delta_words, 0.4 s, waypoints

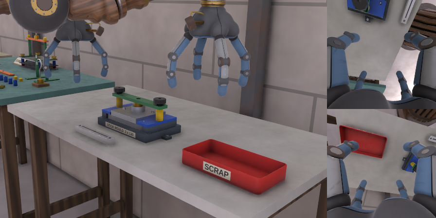R 117 183 936, 0 100 0, -22 0 98, 165, tips 0 -94 179, 91 0 179, 0 91 179, -91 0 179. L -290 231 1269, 0 100 0, 23 0 -97, 165, tips 0 94 179, 91 0 179, 0 -91 179, -91 0 179. Camera 392, 1 27 96, 100 -2 0

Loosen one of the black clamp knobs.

R left 20 down 20 away 30 cw 41 close 27t500512500i482500500m500482500r518500500 L right 20 near 5 cw 43 close 28t500488500i482500500m500518500r518500500
